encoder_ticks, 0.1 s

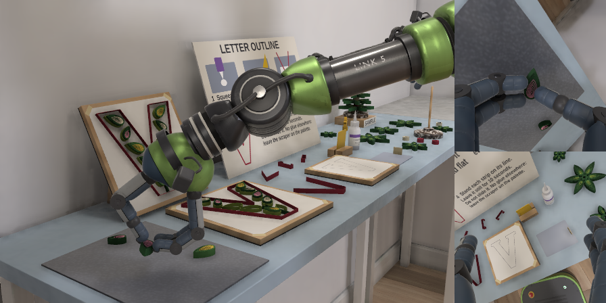R joints 12 -26 118 59 -63 66, 446 -188 205, 63 5 -78, -22 -95 -24, 126, tips 0 -75 146, 12 74 147, -12 74 147. L joints 46 -8 81 -27 -12 -155, 372 561 48, 19 33 -93, 61 70 37, 7, tips 0 13 129, 12 -11 131, -12 -11 131. Torso joints 799. Base. Camera -153 919 330, 70 -67 -24, -69 -72 -1
2190,1755,3388,2723,1329,2803,126,0,-75,146,12,74,147,-12,74,147,2576,1955,2971,1740,1907,283,7,0,13,129,12,-11,131,-12,-11,131,799,0,0,2048

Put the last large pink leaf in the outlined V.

2190,1755,3388,2723,1329,2802,126,0,-75,146,12,74,147,-12,74,147,2569,1910,2995,1632,2011,365,0,0,11,128,12,-9,130,-12,-8,129,799,0,0,2048
